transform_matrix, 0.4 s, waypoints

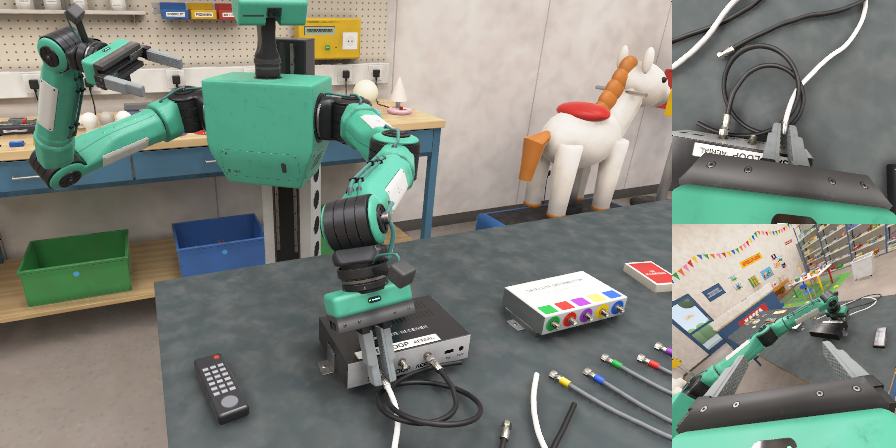R 564 -13 377, 4 98 -19, 95 -10 -31, 110. L 869 478 40, 29 28 -92, 58 -81 -6, 11. Camera 1406 548 492, -89 -23 -40, -25 97 1
right matrix: 0.323 0.945 0.043 0.564 0.169 -0.103 0.980 -0.013 0.931 -0.310 -0.193 0.377; gripper: 0.110
left matrix: 0.764 0.577 0.289 0.869 0.510 -0.814 0.277 0.478 0.395 -0.064 -0.916 0.040; gripper: 0.011

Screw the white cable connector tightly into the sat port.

right matrix: 0.323 0.946 0.044 0.564 0.168 -0.103 0.980 -0.012 0.931 -0.309 -0.192 0.377
left matrix: 0.699 0.510 0.502 0.866 0.669 -0.715 -0.204 0.482 0.254 0.478 -0.841 0.038; gripper: 0.008
